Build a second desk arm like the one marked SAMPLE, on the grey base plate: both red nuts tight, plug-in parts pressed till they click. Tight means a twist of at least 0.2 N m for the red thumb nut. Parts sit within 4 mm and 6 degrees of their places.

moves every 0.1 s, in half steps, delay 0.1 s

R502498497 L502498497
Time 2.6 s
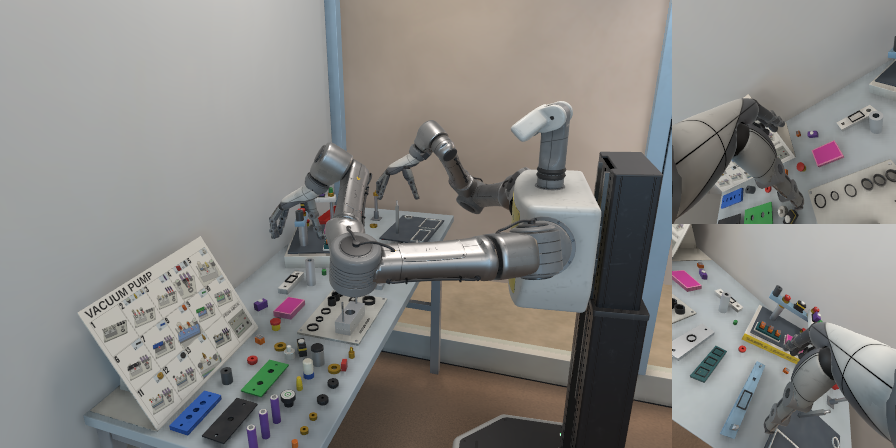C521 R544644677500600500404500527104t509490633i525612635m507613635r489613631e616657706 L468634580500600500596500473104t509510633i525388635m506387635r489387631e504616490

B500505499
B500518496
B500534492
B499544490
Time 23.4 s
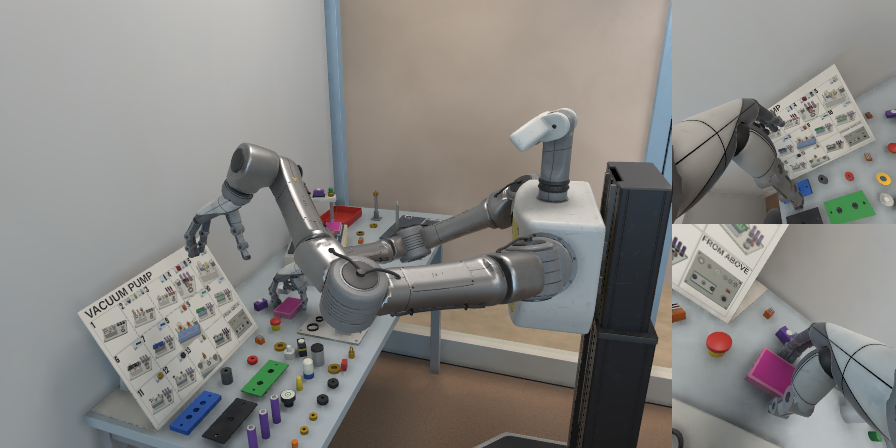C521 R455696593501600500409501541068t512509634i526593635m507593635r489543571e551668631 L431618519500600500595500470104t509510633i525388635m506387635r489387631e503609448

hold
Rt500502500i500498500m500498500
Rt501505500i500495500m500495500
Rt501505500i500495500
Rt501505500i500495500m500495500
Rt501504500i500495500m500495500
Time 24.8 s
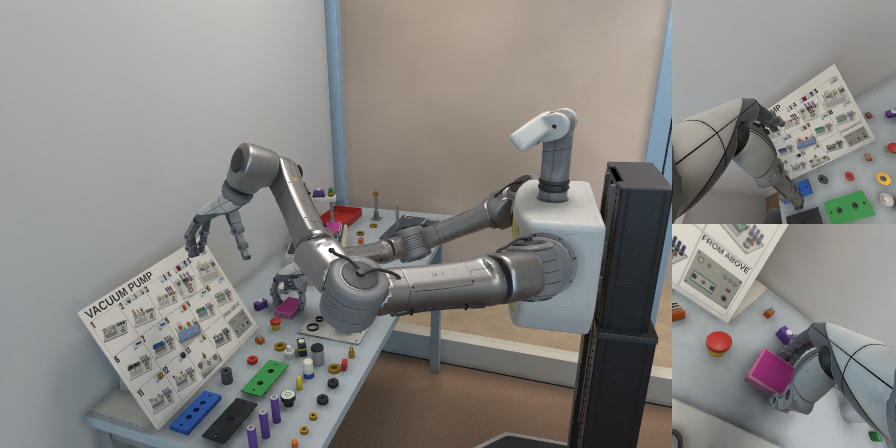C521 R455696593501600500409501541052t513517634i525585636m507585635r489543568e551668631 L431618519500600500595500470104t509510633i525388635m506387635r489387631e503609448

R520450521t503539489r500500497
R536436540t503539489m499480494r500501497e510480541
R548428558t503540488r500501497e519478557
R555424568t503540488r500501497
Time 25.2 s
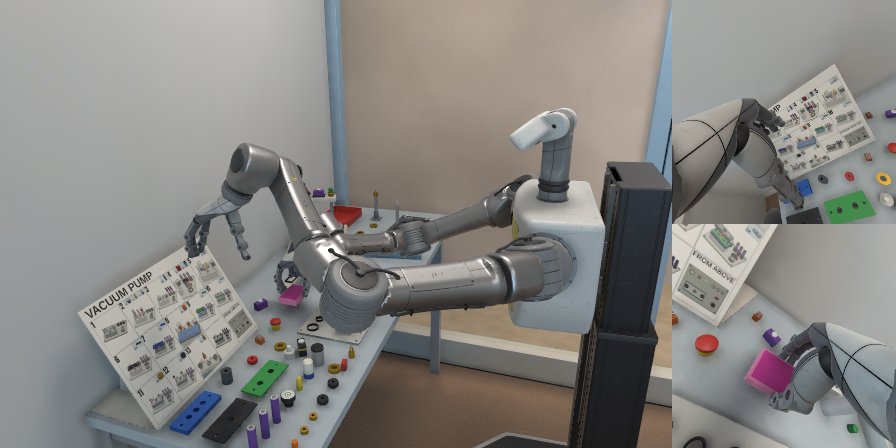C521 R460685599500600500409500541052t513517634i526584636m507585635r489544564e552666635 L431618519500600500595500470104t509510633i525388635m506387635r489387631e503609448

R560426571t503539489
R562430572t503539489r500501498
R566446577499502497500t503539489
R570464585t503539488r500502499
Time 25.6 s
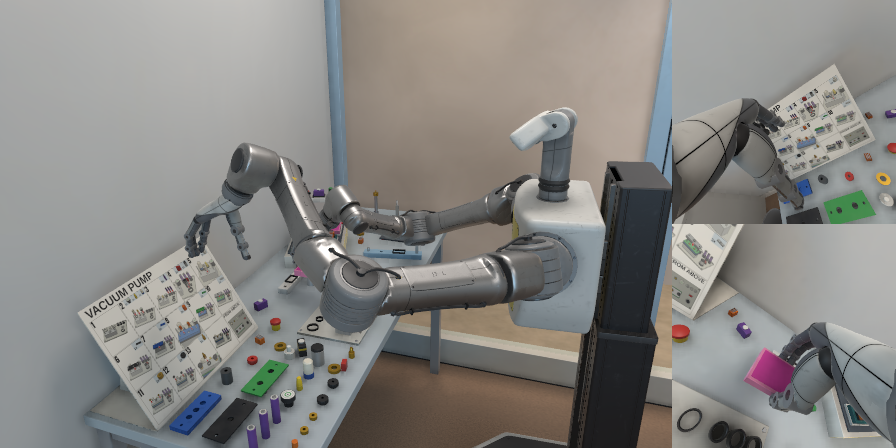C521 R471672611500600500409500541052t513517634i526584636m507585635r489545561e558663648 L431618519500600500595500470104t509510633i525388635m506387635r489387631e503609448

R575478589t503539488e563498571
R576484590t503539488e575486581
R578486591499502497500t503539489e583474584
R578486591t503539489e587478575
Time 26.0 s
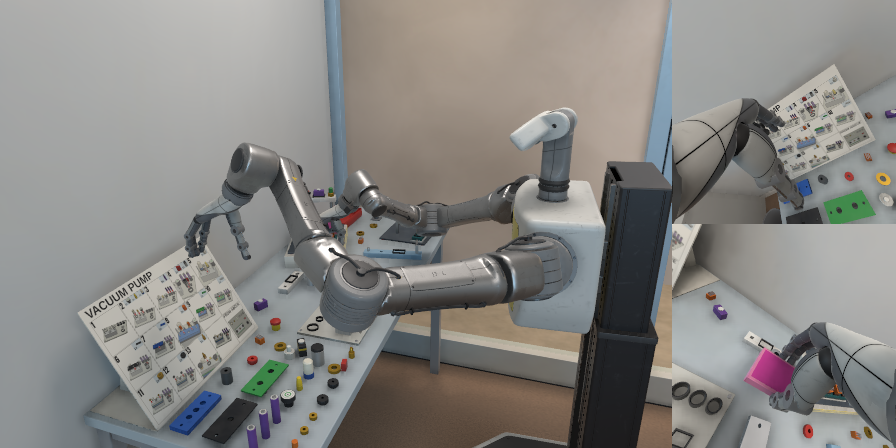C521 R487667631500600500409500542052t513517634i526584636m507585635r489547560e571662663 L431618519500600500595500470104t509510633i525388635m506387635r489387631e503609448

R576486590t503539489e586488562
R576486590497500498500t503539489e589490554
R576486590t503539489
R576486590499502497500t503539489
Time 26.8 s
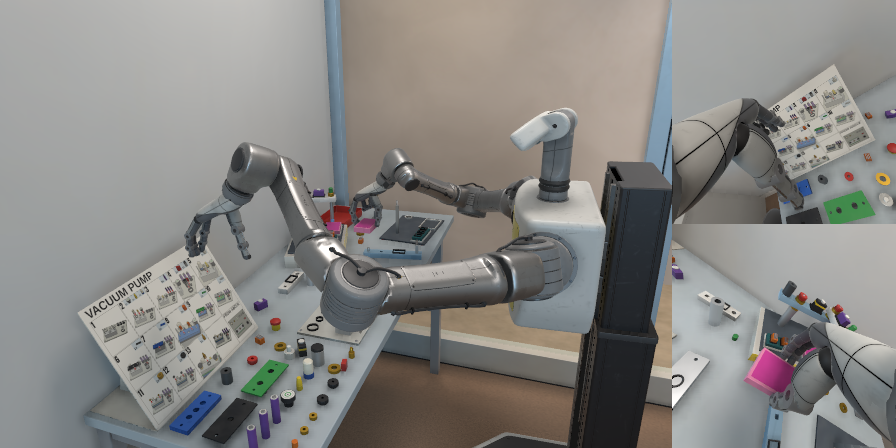C521 R519662668501600498409502542052t513517634i526584636m507585635r489547560e611655685 L431618519500600500595500470104t509510633i525388635m506387635r489387631e503609448

R574486586t503539489
R573486587t503539489
R574486586t503539489
R574486586t503539489e570492497
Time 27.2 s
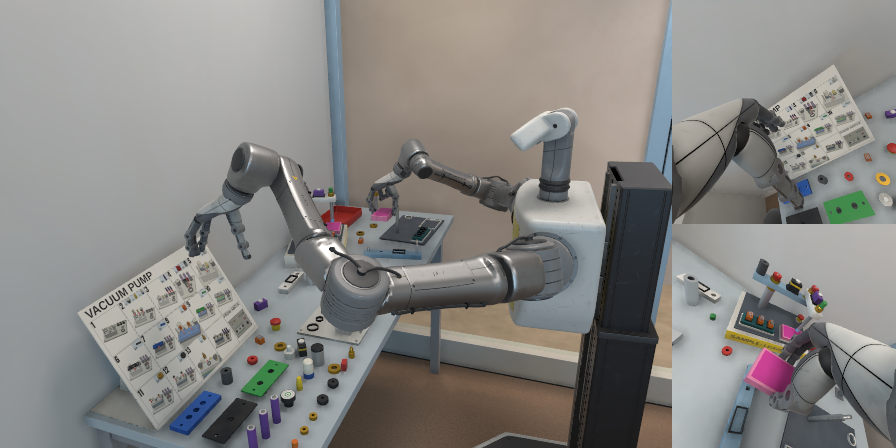C521 R534659686501600497410502543052t513517634i526584636m507585635r489547560e632651689 L431617519500600500595500470104t509510633i525388635m506387635r489387631e503609448

R574486586499502497500t503539489
R574488586t503539489
R574490586t503539489
R574494586t503539489
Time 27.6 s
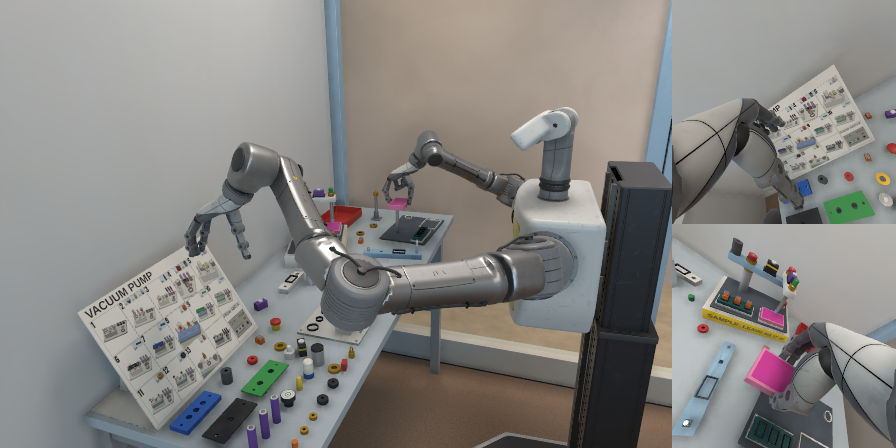C521 R550657705502600496410503543052t513517634i526584636m507585635r489547560e647650687 L431618519500600500595500470104t509510633i525388635m506387635r489387631e503609448

R574504583501502498500t503539489
R571518581t503539489
R565542575499502497500t503539489
R558564567t503539489
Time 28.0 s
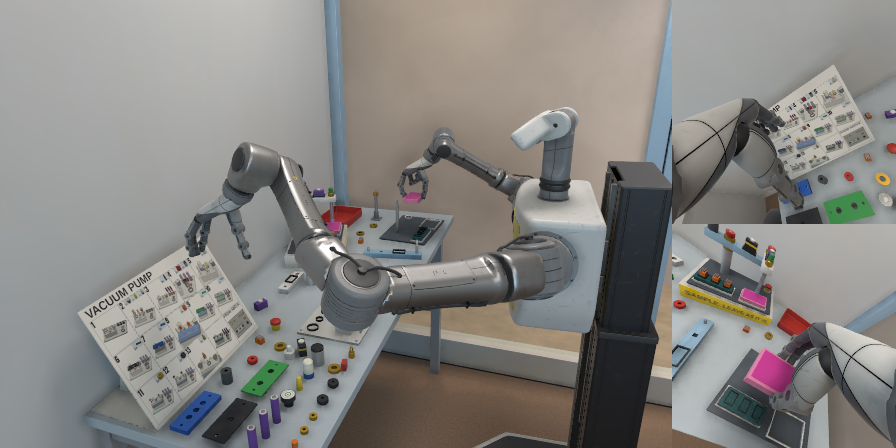C521 R565659723502600496410503544052t513517634i526584636m507585635r489547560e656651685 L431617519500600500595500470104t509510633i525388635m506387635r489387631e503609448

R554578562t503539489
R552580558t502539489
R549578556t502539489
R545572551501502498500t502539489
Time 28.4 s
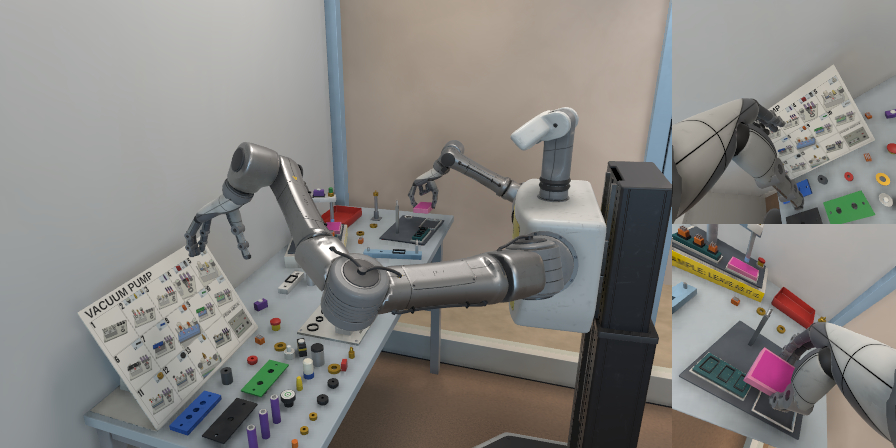C521 R576676736503600495410505544052t513517634i526584636m507585635r489547560e662658681 L431617519500600500595500470104t509510633i525388635m506387635r489387631e503609448

R536562540t502539489
R525550527t502539489
R514536512t502539489
R506522502t502539489
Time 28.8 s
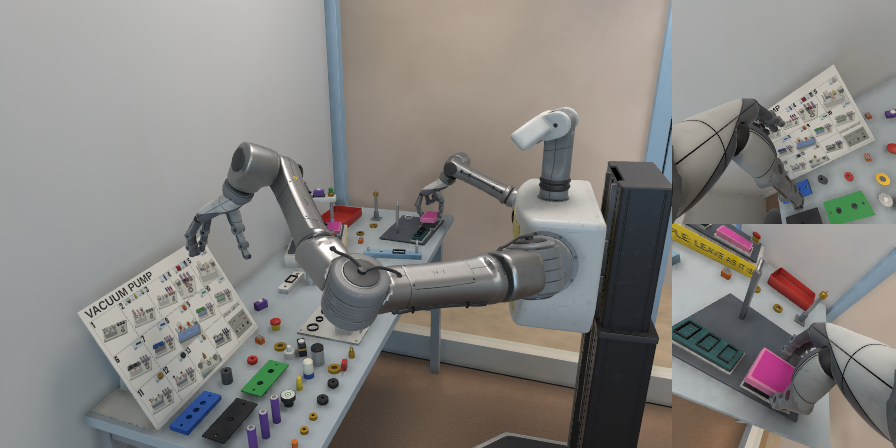C521 R583688744503600495411505545052t513517634i526584636m507585635r489547560e664662678 L431617519500600500595500470104t509510633i525388635m506387635r489387631e503609448

R501508498t502539489
R501502498t502539489
Rt502539489
Rt502539489
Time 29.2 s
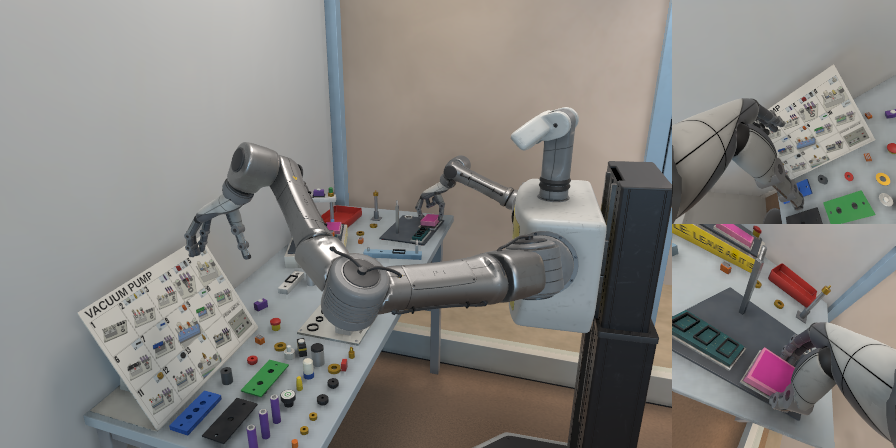C521 R583691744503600495411505545052t513517634i526584636m507585635r489547560e664664678 L431618519500600500595500470104t509510633i525388635m506387635r489387631e503609448

Rt502539489i499480496
Rt502539489
Rt502539489
Rt502539489
Rt502539489
Rt502539489
R499496494t502539489
Rt502539489
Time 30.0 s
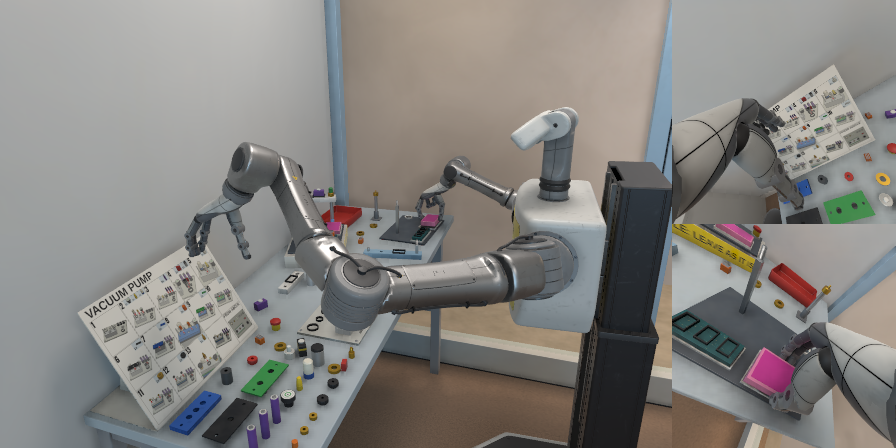C521 R583691744503600495411505545052t513517634i527584636m508585635r489547560e664664678 L431617519500600500595500470104t509510633i525388635m506387635r489387631e503609448

R501496496t502539489
Rt502539489
Rt502539489
Rt502539489
Rt502539489
R500500500500502500500t503539489
R500502500t503539489
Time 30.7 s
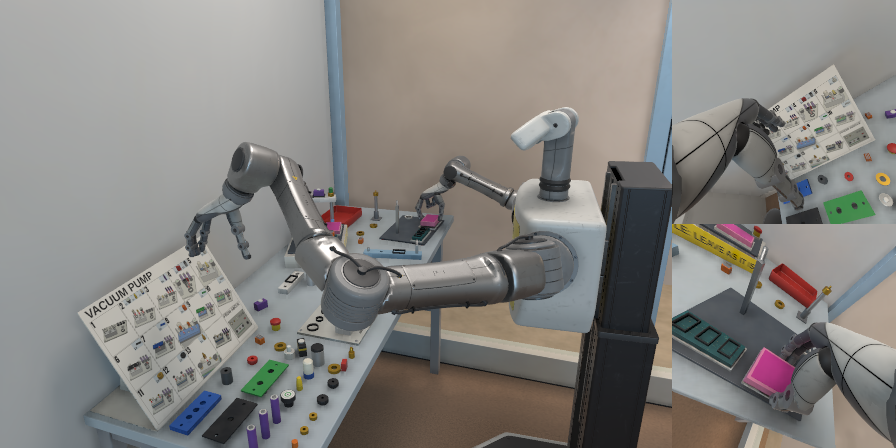C521 R583691744503600495411505545052t513517634i527584636m508585635r489547560e664664678 L431617519500600500595500470104t509510633i525388635m506387635r489387631e503609448

R500504500500502500500t503539489i497480496
R501504498t503539489
R500500500t503539489
R501498503t503539489
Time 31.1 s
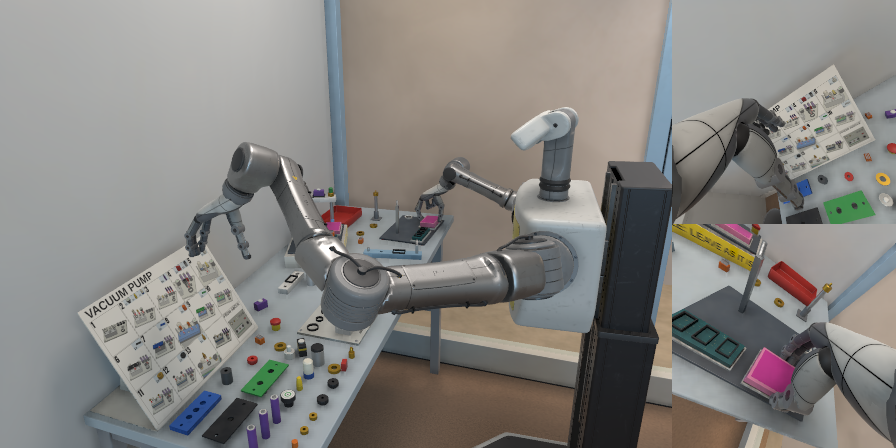C521 R583692744503600495411505546052t513517634i526584636m507585635r489547560e663665677 L431618519500600500595500470104t509510633i525388635m506387635r489387631e503609448

R499496504t503539489
R500498500503500502500t503539489
R502500497509500504500t503539489
R503504495509500504500t503540489
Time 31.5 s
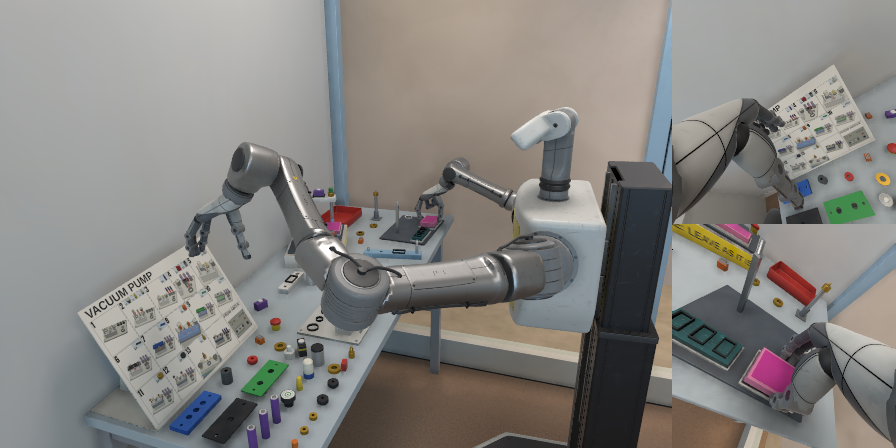C521 R583692745502600496411504546052t513517634i526584636m507585635r489547560e663665678 L431618519500600500595500470104t509510633i525388635m506387635r489387631e503609448

R503506495505500503500t503539489
R501504496t503539489
Rt503539489
Rt503540489
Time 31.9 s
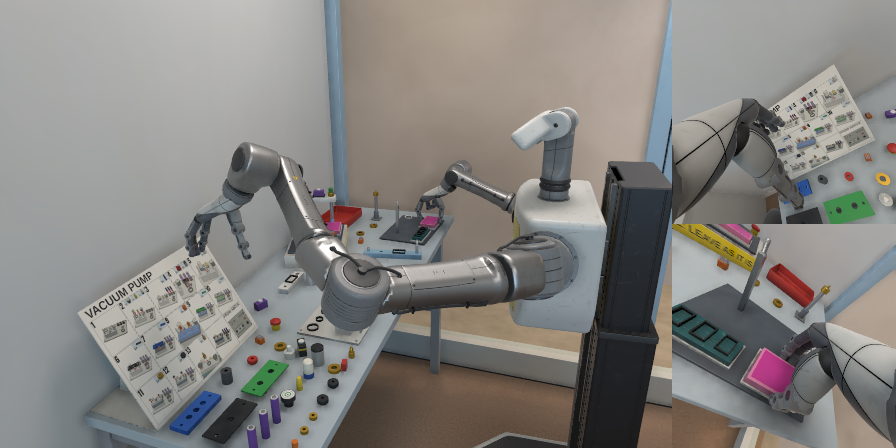C521 R583693745500600500411500546052t513517634i526584636m507584635r489547560e665667676 L431617519500600500595500470104t509510633i525388635m506387635r489387631e503609448

Rt503540489
Rt503540489
R502502497t501523496i499489499m499489498
Rt500502500i500499500m500499500
Rt500499500i500501500m500501500
hold
Ri500501500m500501500
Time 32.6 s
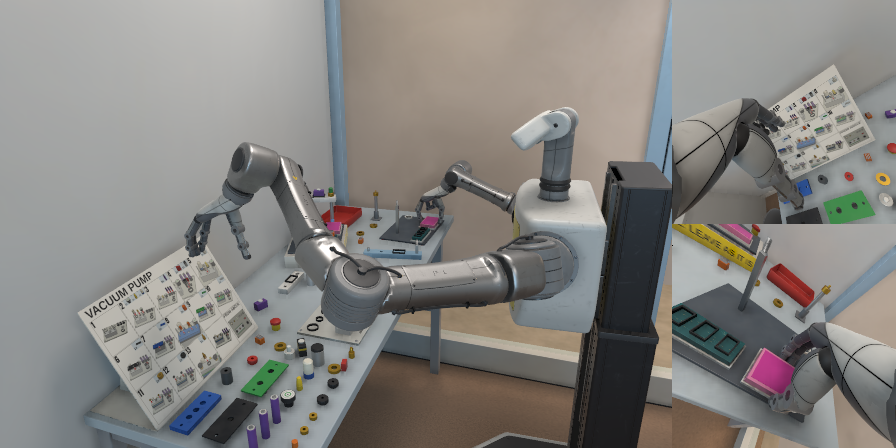C521 R583694745500600500411500546055t513514634i526585636m507586635r489547560e665667675 L431618519500600500595500470104t509510633i525388635m506387635r489387631e503609448

Rt500500499i500501500
Rt499496500i500504500m500504500
Rt499492500i500508500m500508500r500498505
R501498498t499494500i500509500m500509500r500497507
Rt500498500i500504500m500504500r500497507
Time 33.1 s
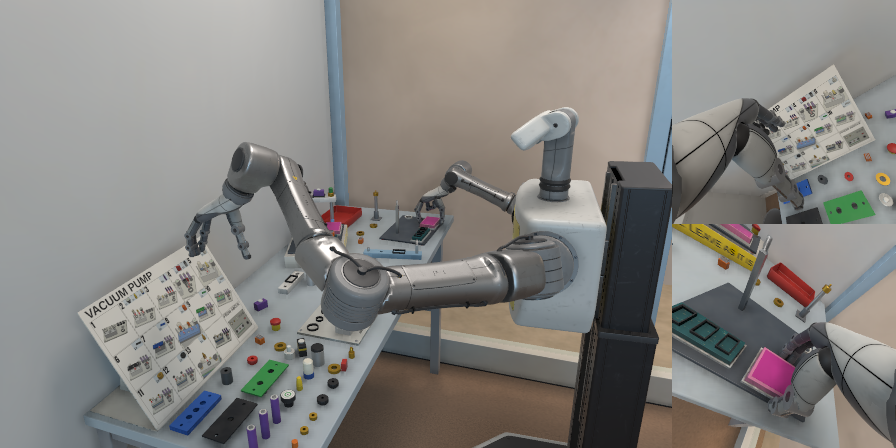C521 R583694745501600500411501546067t512509634i526592636m507592635r489545563e665667675 L431618519500600500595500470104t509510633i525388635m506387635r489387631e503609448

R501490498t500501500i500499500m500499500r500499506
R501478498t500502500i500497500m500497500
R496462492r500500503
R486440478500496500500
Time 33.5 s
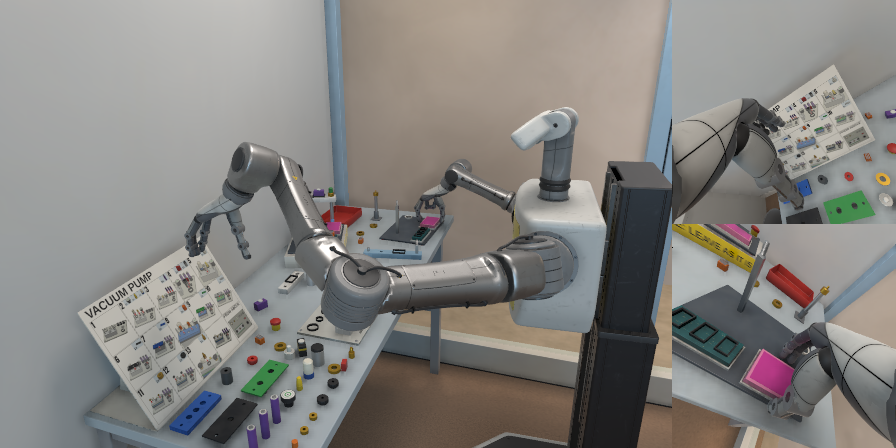C521 R583691745501600500411501546068t512509634i526593636m507593635r489544570e665667676 L431617519500600500595500470104t509510633i525388635m506387635r489387631e503609448

R475424463500490500500
R463414448500486500500
R456414440500484500500
R456414438500482500500
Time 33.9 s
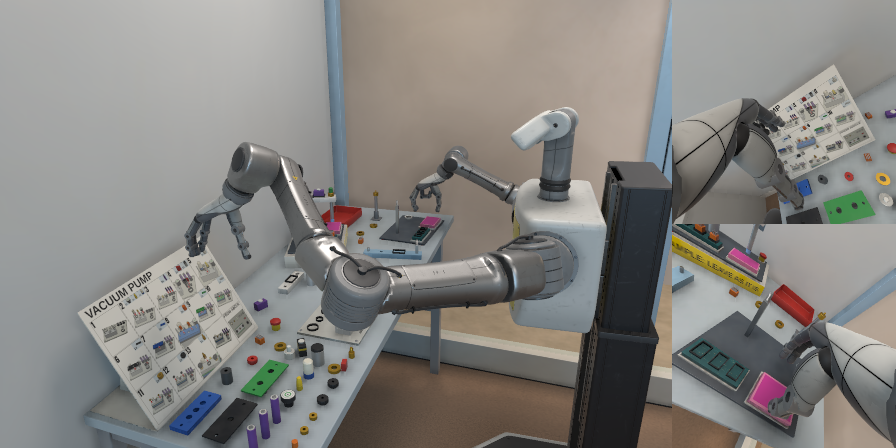C521 R576676737501600500408501540067t512509634i526592636m507593635r489543571e664661679 L431617519500600500595500470104t509510633i525388635m506387635r489387631e503609448

R454416436499482502500
R452418432499482502500
R448434427498480499500
R442462418498478499500
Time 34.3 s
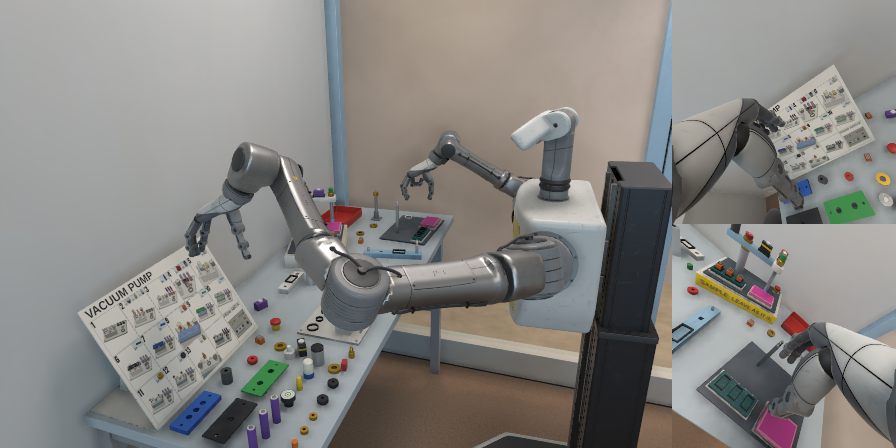C521 R566660724500600501404500528067t512509634i526592636m507593635r489543571e660653683 L431617519500600500595500470104t509510633i525388635m506387635r489387631e503609448

R437490412499478502500e460498511
R434506410499476502500e458510508
R434512410499476502500
R433514407499476502500
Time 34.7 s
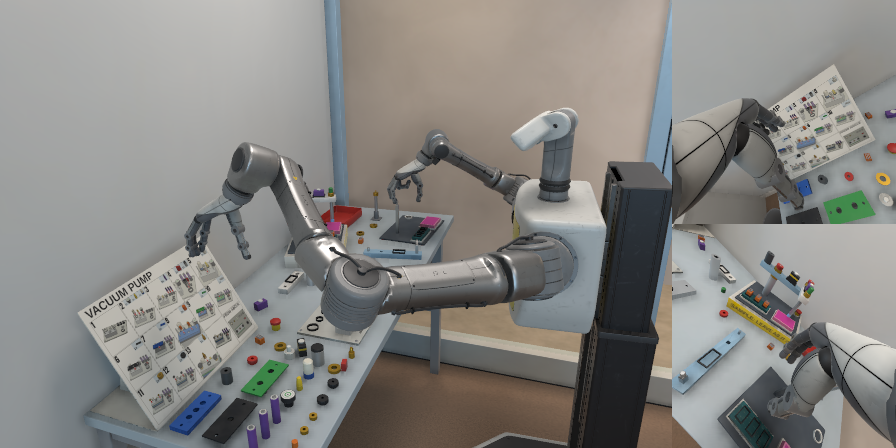C521 R553658706501600501401501512067t512509634i526592636m507593635r489543571e653651686 L431617519500600500595500470104t509510633i525388635m506387635r489387631e503609448

R433516407498474503500
R433516407498474503500
R433516407497476501500
R433514407499476502500
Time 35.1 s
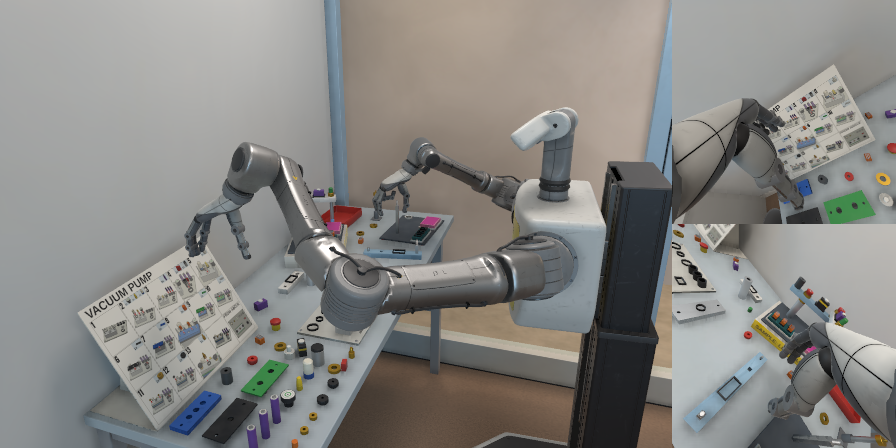C521 R539662688501600501400501494067t512509634i526592636m507593635r489543571e643652688 L431617519500600500595500470104t509510633i525388635m506387635r489387631e503609448

R433514407499474502500e420522496
R433516407499474502500e418528492
R432514409499476502500e413526488
R432514409499476502500
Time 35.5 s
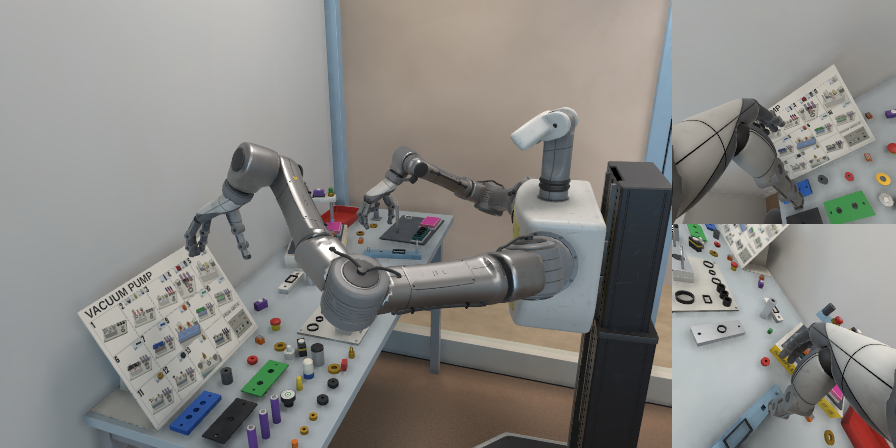C521 R525666669501600501403501477067t512509634i526592636m507593635r489543571e627654687 L431618519500600500595500470104t509510633i525388635m506387635r489387631e503609448

R433514407498476503500
R435516408498476503500
R435516408499476502500
R435514408499476502500
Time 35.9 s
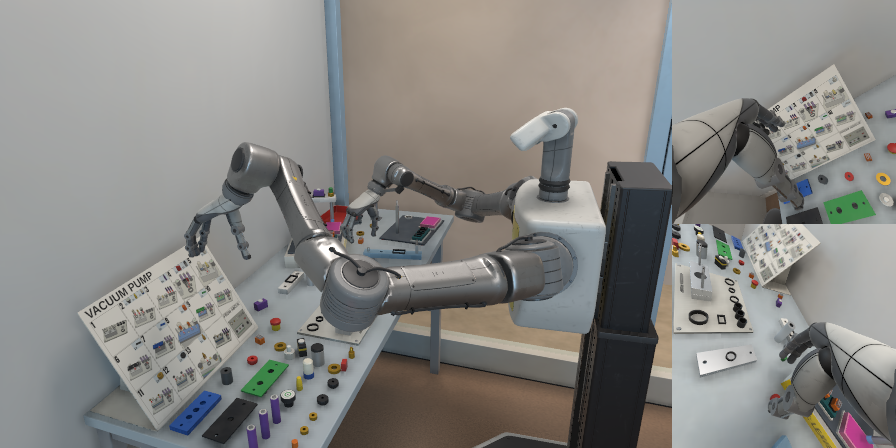C521 R510669650501600500408501460067t512509634i526592636m507593635r489543571e609659684 L431618519500600500595500470104t509510633i525388635m506387635r489387631e503609448

R432514409499476502500
R434516410499476502500
R435516408499474502500
R435516408501476503500
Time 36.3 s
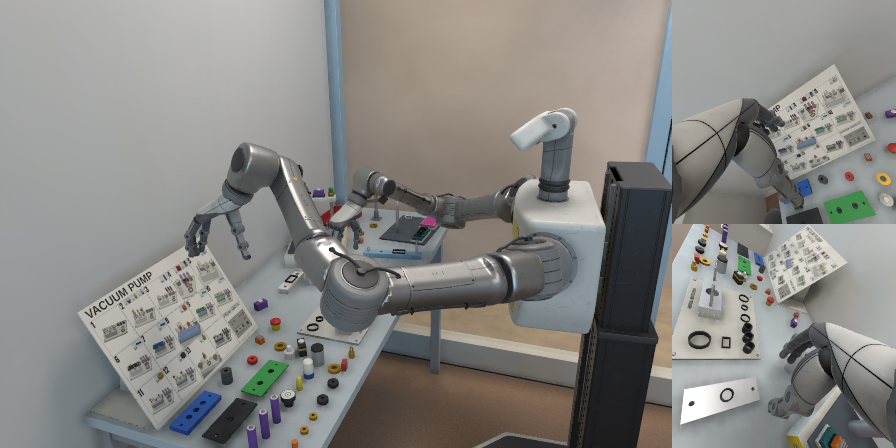C521 R496673632501600500417501445067t512509634i526592636m507593635r489543571e591661676 L431618519500600500595500470104t509510633i525388635m506387635r489387631e503609448

R434514410501476503500e414510438
R434514410499476502500
R434514410499476502500
R434516410501476503500
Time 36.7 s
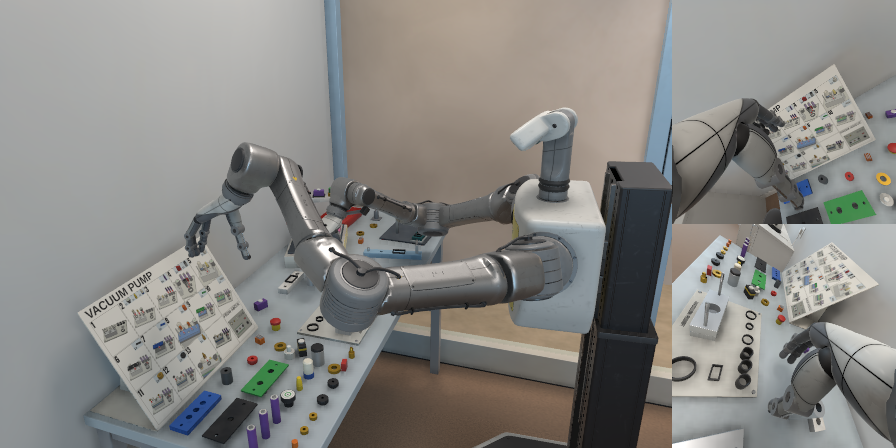C521 R482676613501600500428501431067t512509634i526592636m507593635r489543571e573662665 L431618519500600500595500470104t509510633i525388635m506387635r489387631e503609448

R434516410501476503500
R435516408499476502500
R435514408498476503500
R434514410499476504500
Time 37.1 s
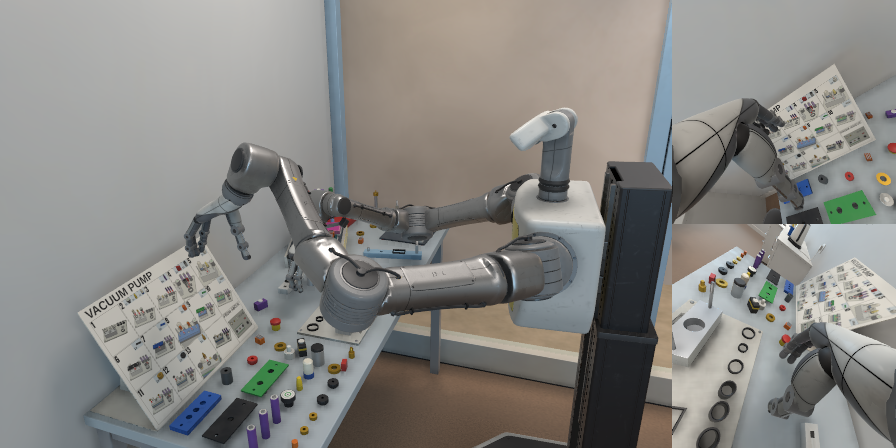C521 R468680594502600500441501419067t512509634i526592636m507593635r489543571e557659650 L431618519500600500595500470104t509510633i525388635m506387635r489387631e503609448

R436516414501478503500
R441514417499478502500
R447512426499480502500
R456508440499484504500
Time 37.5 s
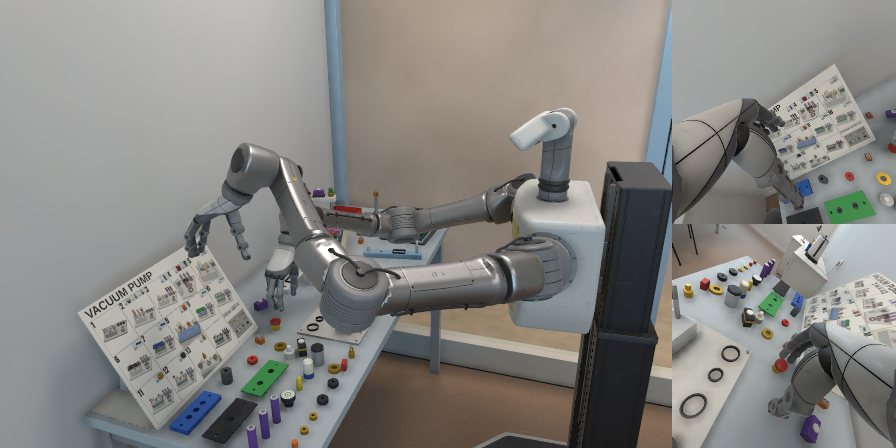C521 R454683577502600500456501410067t512509634i526592636m507593635r489543571e544652632 L431618519500600500595500470104t509510633i525388635m506387635r489387631e503609448

R469506457499490504500
R484504474501494503500
R492502487
R498500496501498503500
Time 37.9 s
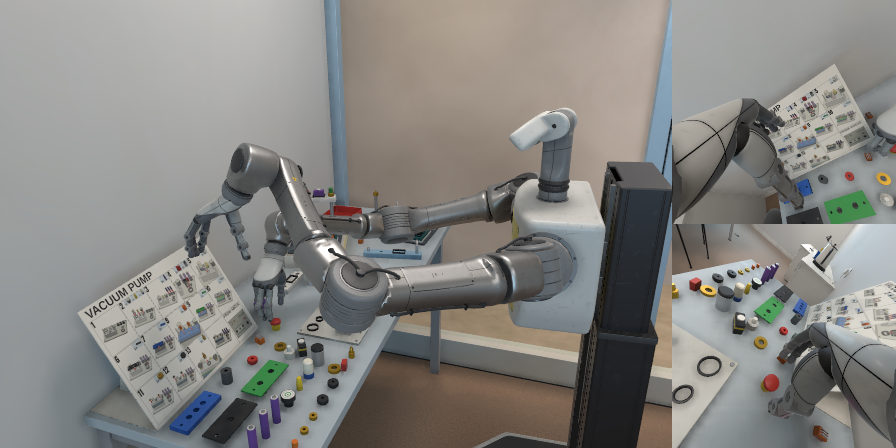C521 R448685568501600500462500407067t512509634i526592636m507593635r489543571e537646618 L431618519500600500595500470104t509510633i525388635m506387635r489387631e503609448

R500498500
hold
hold
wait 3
R506498502
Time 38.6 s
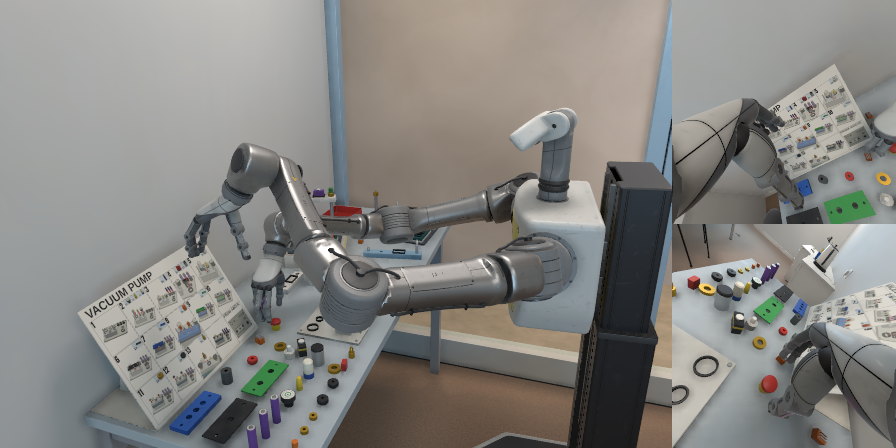C521 R447685568500600500463500407067t512509634i526592636m507593635r489543571e537646617 L431618519500600500595500470104t509510633i525388635m506387635r489387631e503609448

R508498503
hold
hold
hold
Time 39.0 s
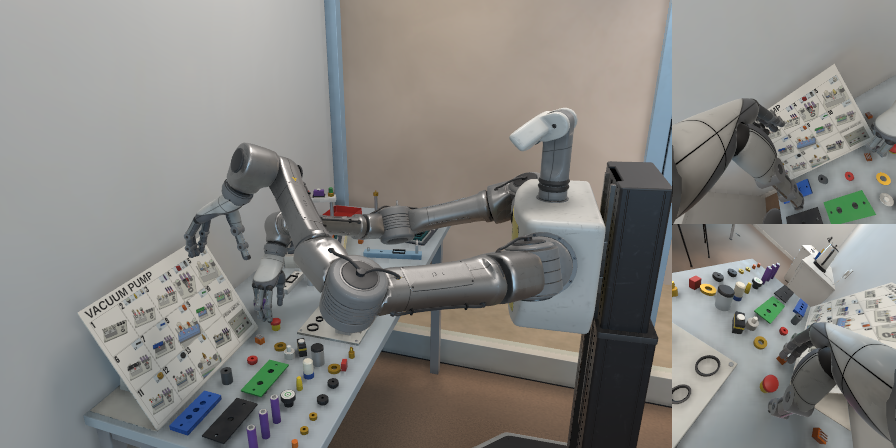C521 R448685568500600500463500407067t512509634i526592636m507593635r489543571e537646618 L431618519500600500595500470104t509510633i525388635m506387635r489387631e503609448

Rt500502500i500498500m500498500
Rt501506500i500495500m500494500
Rt501509500i500492500m500491500
Rt502511500i500490500m500490500
Rt501504500i500495500m500495500
Rt500503500i500495500m500496500
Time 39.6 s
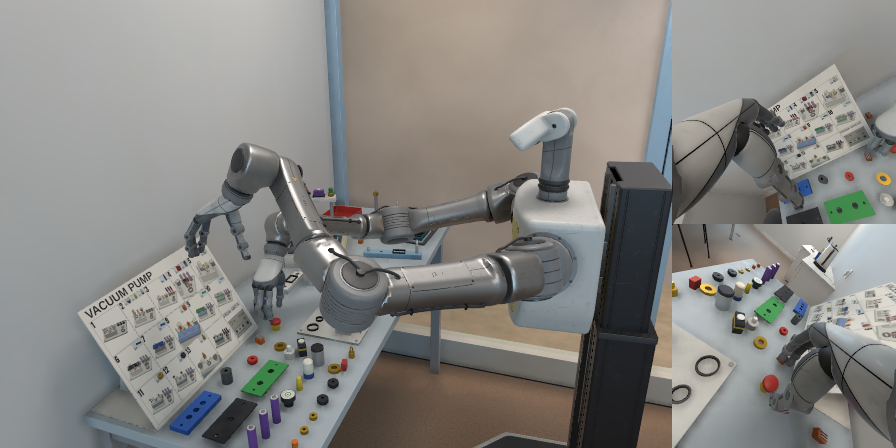C521 R448685568500600500463500407050t513518634i526584636m507584635r489543571e537646618 L431618519500600500595500470104t509510633i525388635m506387635r489387631e503609448

Rt500499500i500498500m500499500
Rt500508499i499494499m500495499r500500499
Rt500501500i500499500m500499500r500500501
Ri500501500m500501500r500500501
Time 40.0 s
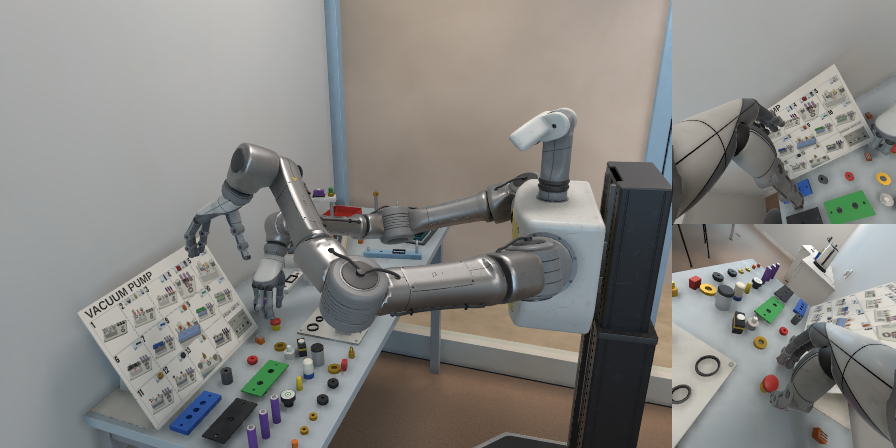C521 R448685568500600500463500407042t514521634i526579636m507580635r489543571e537646618 L431618519500600500595500470104t509510633i525388635m506387635r489387631e503609448

R503500502t500498500i500502500m500502500
R504508505498500499500m500501500
R505520506r500500499
R507530505
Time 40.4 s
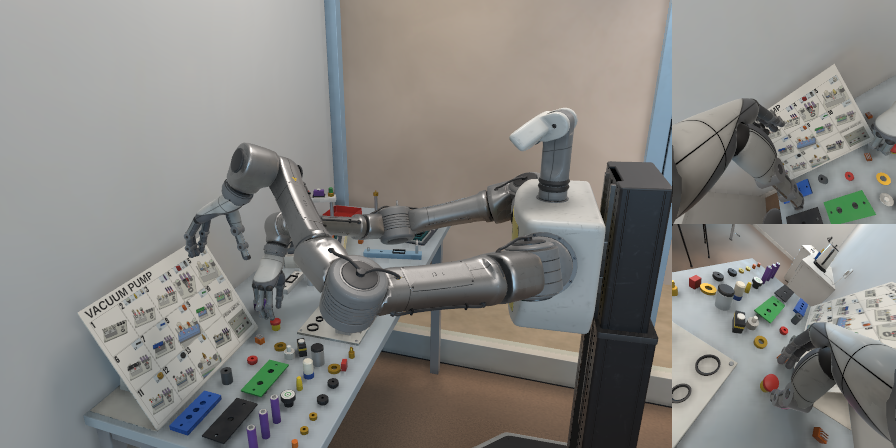C521 R448686569500600500463500407042t514522634i525579635m507580635r489543572e537647618 L431618519500600500595500470104t509510633i525388635m506387635r489387631e503609448

R507534505
R505528503
R504516501500500500500
hold
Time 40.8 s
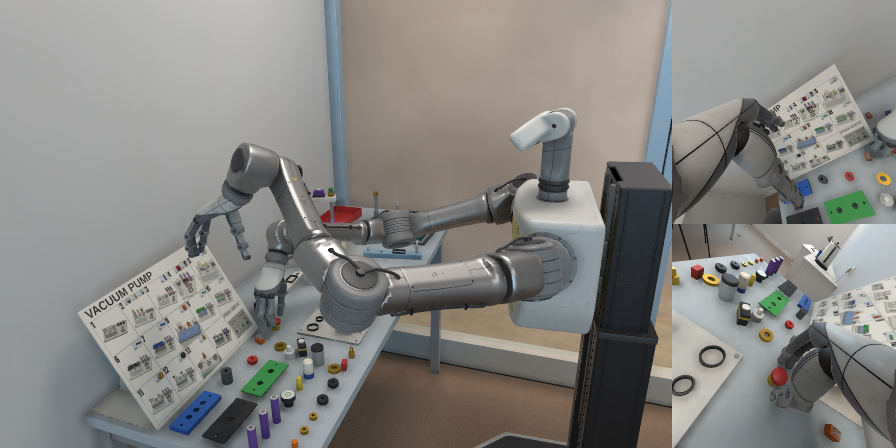C521 R448692569500600500463500407042t514522634i525579635m507580635r489543571e538650618 L431618519500600500595500470104t509510633i525388635m506387635r489387631e503609448

hold
hold
Rt500501500i500498500m500498500
Rt501504500i500496500m500495500
Ri500496500
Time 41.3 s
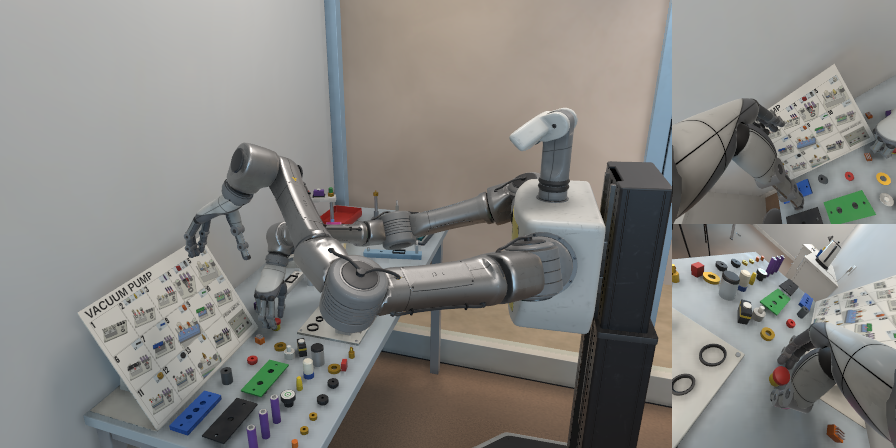C521 R448693569501600500463500407040t514522634i525578635m507579635r489543571e538650617 L431618519500600500595500470104t509510633i525388635m506387635r489387631e503609448

Ri500496500m500495500
Rt500503501i500496500m500495500
Ri500496500m500495500
Rt500503500i500496500m500495500
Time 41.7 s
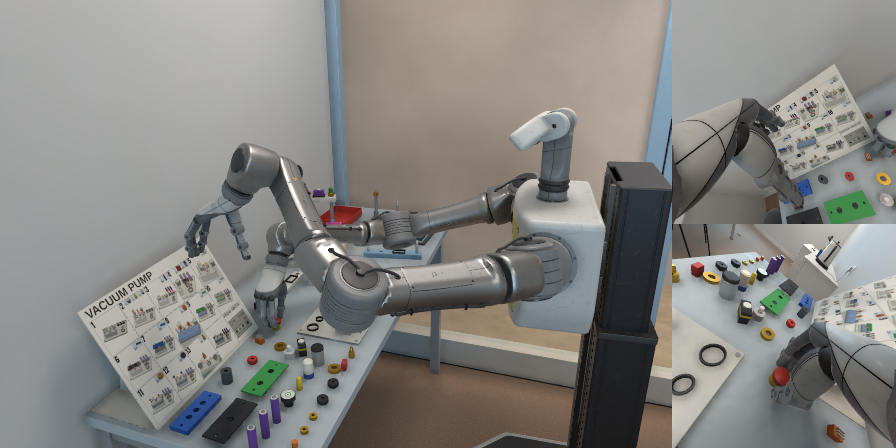C521 R448693569501600500463500407030t515526634i525573635m507572635r489543571e538650617 L431618519500600500595500470104t509510633i525388635m506387635r489387631e503609448

Rt501505500i500496500m500495500
Rt501505500i500496500m500495500
Rt500499500i500495500m500501500
Rt500504499i500499500m500498499
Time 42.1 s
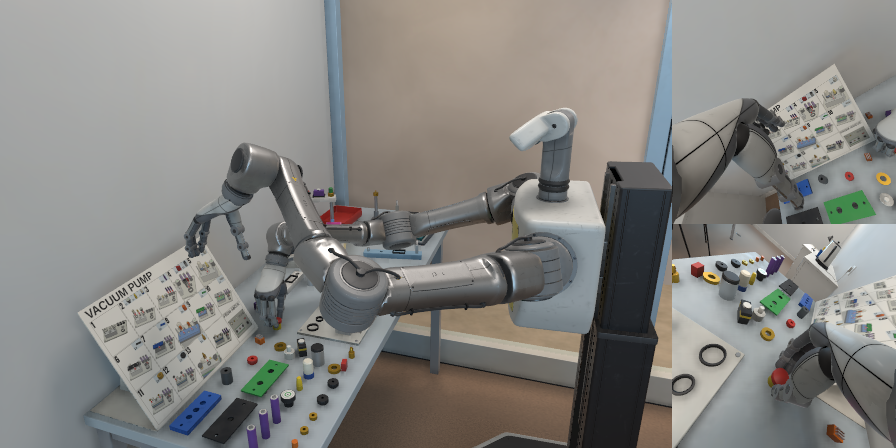C521 R448693569500600500463500407024t515528635i526569636m507569636r489543571e538650617 L431618519500600500595500470104t509510633i525388635m506387635r489387631e503609448

Rt502519494i499493497m499491496r500500498
Rt503530490i498489496m499486495r500500497
Rt503528491i498488496m499487495r500500497
R504494501t503527491m499486494r500500497
